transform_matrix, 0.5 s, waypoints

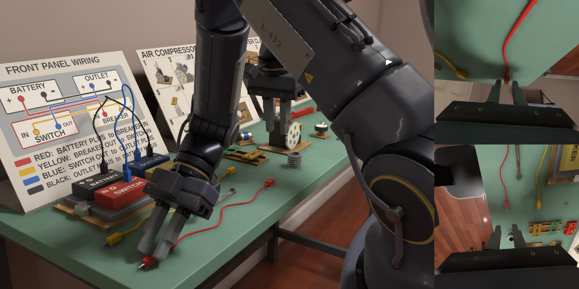R 430 -176 131, -1 -15 -99, 100 0 0, 24. L 431 209 23, 0 71 -71, -100 0 0, 24. Base. Camera 16 619 374, 56 -77 -30, -81 -58 0
right matrix: 0.003 1.000 -0.005 0.430 0.989 -0.004 -0.146 -0.176 -0.146 -0.005 -0.989 0.131; gripper: 0.024
left matrix: -0.001 -1.000 0.000 0.431 -0.705 0.001 0.709 0.209 -0.709 0.001 -0.705 0.023; gripper: 0.024
base: 0.000 0.000 0.000

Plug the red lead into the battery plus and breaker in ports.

right matrix: 0.003 1.000 -0.005 0.430 0.989 -0.004 -0.146 -0.176 -0.146 -0.005 -0.989 0.130
left matrix: 0.001 -1.000 0.003 0.432 -0.707 0.002 0.707 0.210 -0.707 -0.002 -0.707 0.017; gripper: 0.000
